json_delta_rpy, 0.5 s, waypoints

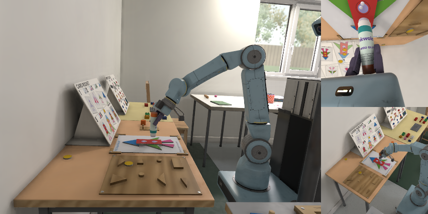R 529 -22 105, 54 19 -82, -36 93 -2, 28. Base. Camera 571 870 349, -7 -98 -19, -100 6 6

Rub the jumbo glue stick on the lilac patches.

{"arm": {"position": {"x": -15.0, "y": -2.0, "z": -12.6}, "rotation": {"roll": 0.7, "pitch": 0.2, "yaw": 0.5}, "grip": 0.00}, "base": {"forward": 0.1, "left": 0.0, "turn_left": 0.0}}
